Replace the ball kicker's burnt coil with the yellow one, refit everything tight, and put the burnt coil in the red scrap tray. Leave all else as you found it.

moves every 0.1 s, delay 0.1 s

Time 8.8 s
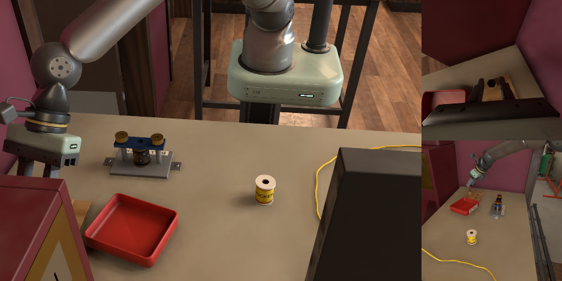C539 R423628367479581446406500535034e496552459

hold
hold
hold
R501483500501500500500
R502465502502499500500
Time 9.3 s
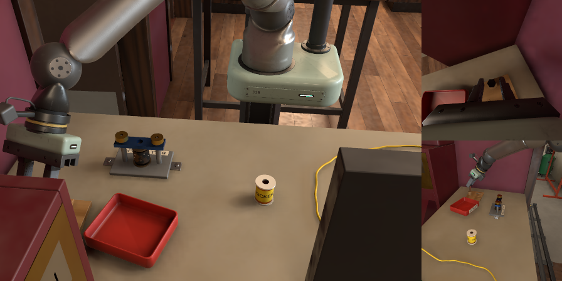C539 R423628367480582446406500535034e496552459

R508453508506495501500
R515451517511492501500
R527456526514490501500
R535467535515488501500
R542483542516486501500
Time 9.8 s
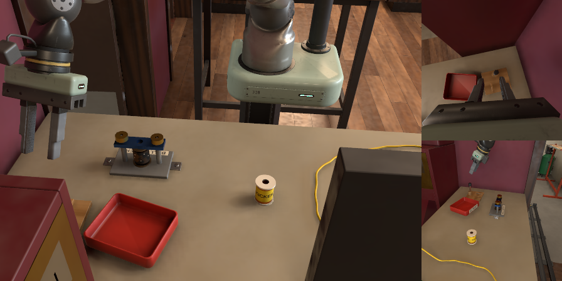C539 R432604376484590458403493522034e504542463

R545496545516485500500
R546508545516485499500
R544518544516484498500
R542527542516484498500
R539534539515485497500
